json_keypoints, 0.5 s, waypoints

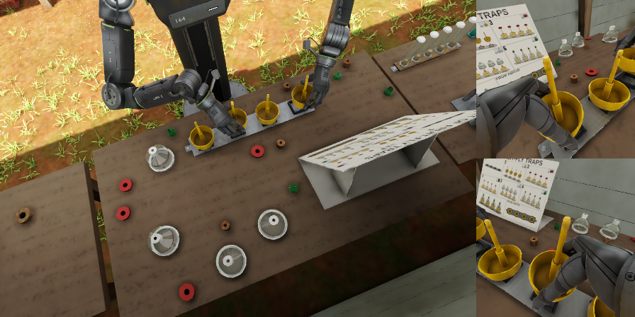R 475 -10 91, -3 50 -86, 100 8 1, 81, tips 14 -14 102, 17 83 106, 2 79 106, -10 78 102, -23 79 90. L 476 243 83, -11 -48 -87, -98 21 0, 81, tips 13 13 102, 18 -84 106, 3 -79 105, -11 -77 102, -23 -77 91. Base. Camera 915 -108 841, -38 7 -92, 36 93 -8
{"right": {"points": [479.2, -70.3, 194.9, 425.0, -13.8, 91.0, 525.2, -5.7, 91.7], "thumb": [13.9, -14.1, 102.0], "index": [17.4, 83.4, 106.1], "middle": [2.4, 79.3, 105.5], "ring": [-10.5, 77.7, 102.0], "little": [-23.1, 78.6, 90.1]}, "left": {"points": [488.6, 300.2, 187.2, 426.9, 253.4, 82.7, 525.2, 231.9, 82.7], "thumb": [13.1, 13.1, 102.2], "index": [17.8, -84.1, 105.9], "middle": [2.9, -78.6, 105.2], "ring": [-10.6, -77.1, 101.9], "little": [-23.2, -77.4, 90.9]}, "base": [0.0, 0.0, 0.000]}

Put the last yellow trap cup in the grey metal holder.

{"right": {"points": [469.9, -72.1, 176.6, 421.5, -15.1, 73.0, 509.1, -8.1, 73.2], "thumb": [13.6, -0.2, 105.9], "index": [16.9, 76.4, 107.8], "middle": [3.3, 71.0, 105.1], "ring": [-10.3, 78.2, 102.1]}, "left": {"points": [476.6, 291.5, 178.9, 422.5, 241.6, 74.6, 508.2, 225.0, 74.7], "thumb": [12.5, -1.8, 106.4], "index": [17.6, -77.6, 107.4], "middle": [3.4, -69.7, 105.2], "ring": [-10.6, -77.2, 101.9], "little": [-23.5, -78.6, 90.4]}, "base": [-0.1, 0.0, 0.000]}
